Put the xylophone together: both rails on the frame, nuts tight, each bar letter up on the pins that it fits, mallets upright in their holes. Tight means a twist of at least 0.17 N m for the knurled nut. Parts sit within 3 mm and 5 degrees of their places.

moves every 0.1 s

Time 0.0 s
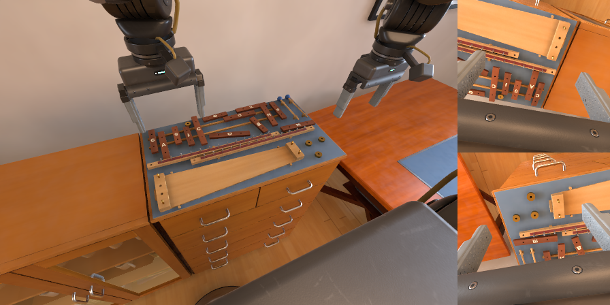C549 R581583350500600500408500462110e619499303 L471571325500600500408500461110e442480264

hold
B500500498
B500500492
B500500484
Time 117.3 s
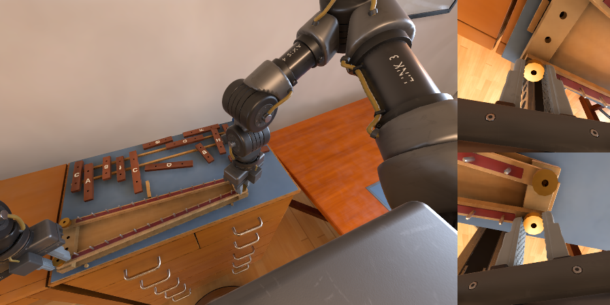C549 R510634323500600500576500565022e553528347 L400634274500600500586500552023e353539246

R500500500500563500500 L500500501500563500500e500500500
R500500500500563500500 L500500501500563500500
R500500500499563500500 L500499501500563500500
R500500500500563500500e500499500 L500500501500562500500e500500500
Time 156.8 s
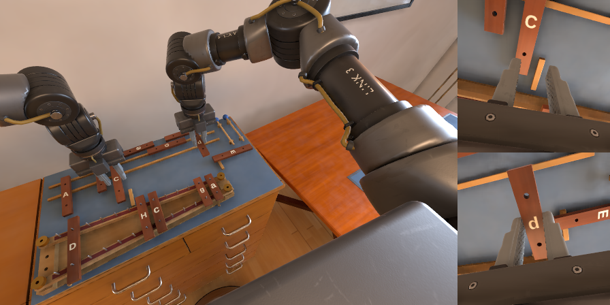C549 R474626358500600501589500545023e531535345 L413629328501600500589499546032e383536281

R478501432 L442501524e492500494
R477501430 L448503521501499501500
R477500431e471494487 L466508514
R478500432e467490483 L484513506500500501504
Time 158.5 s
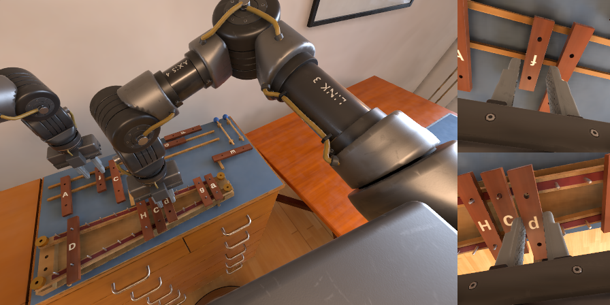C549 R458628309500600500589500545023e507534334 L395633336500600500588500547033e381539281

R500507499 L501514500
R500510499 L501518500500501500500
R500510500 L500517500
L500510500
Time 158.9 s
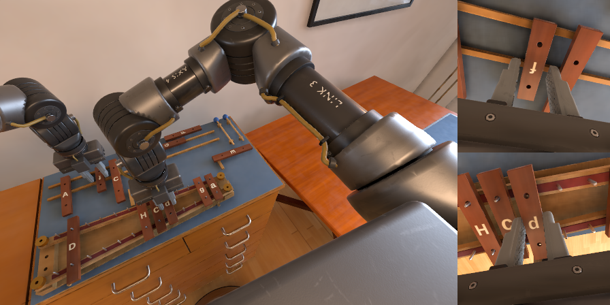C549 R458632308500600500589500546023e507537334 L395640336500600500589500547033e381544282

R501502500501500500515 L500504500500500500467
R501500500501500500505
hold
R500500500
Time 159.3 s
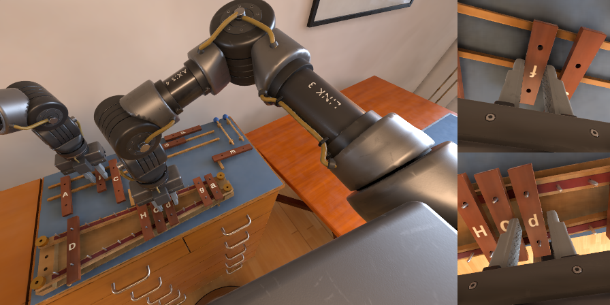C549 R458632308500600500589500546028e506537334 L395641336500600500589500546023e381544282

R500499500 L500498500
R500492501 L501491500
R503486503500502500500 L503482499
R512486513500511501500 L513470497
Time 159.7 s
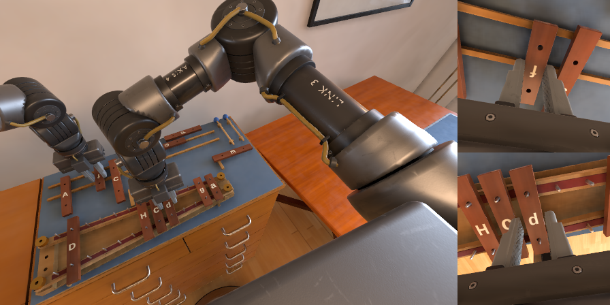C549 R458630309500600500589500545028e508535334 L395638335500600500588500547023e381542281

R522491525499521501505 L523462494500505500500
R534496540499532501500 L527470494500523500500
R541499549499539502500 L527485495499543500500e511478502
R543500552498542502500 L533497493499554501500e516482506
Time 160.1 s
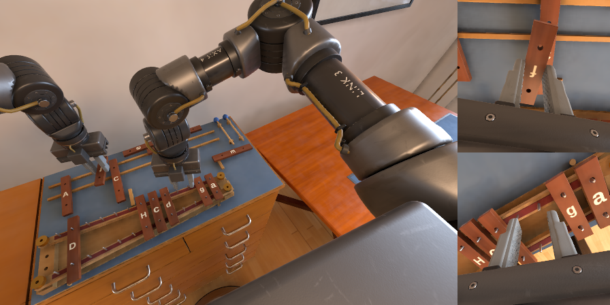C549 R470627324498600500600502505033e524536343 L405626333500600500598500517023e383533281

R543500552498542501500 L541499491500556500500e518485508
R543500551498542501500e554500512 L546499488500556500500e520486509
R542500551498541501500e550493507 L547499487500556499500e524486510
R542499551498541501500e547496504 L548499487500557499500
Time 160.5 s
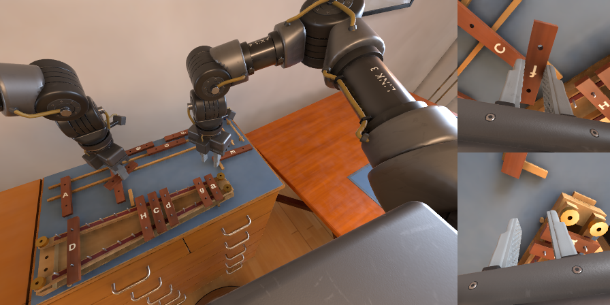C549 R487628345495600498585503448033e547536349 L423626329500600500581500441023e392527284

R542500551497541500500e543503503 L549500487500557500500
R536506543498535500500 L549500488500557500500
R526512532498526500500 L549500489500556500500
R514516518499515500500 L549500488499557500500
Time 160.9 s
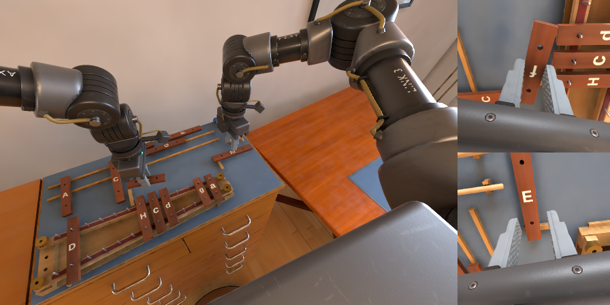C549 R502630362494600497550501413033e561539350 L442626324500600500513500401023e404522289

R505517506 L548499487500557500500
R500511501 L548500487500557499500
R500504500 L547500488500555499500
R500500500 L541500489500549500500
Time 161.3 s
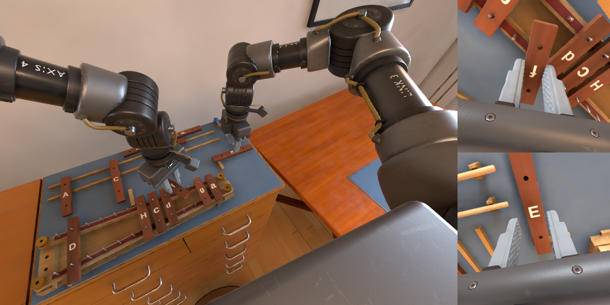C549 R503634364494600497545500411033e562543350 L462627319500600500438500422023e421518292

L534500491500541500500
L522503495500527500500
L511506497500513500500e514501502
L503506499e507501501
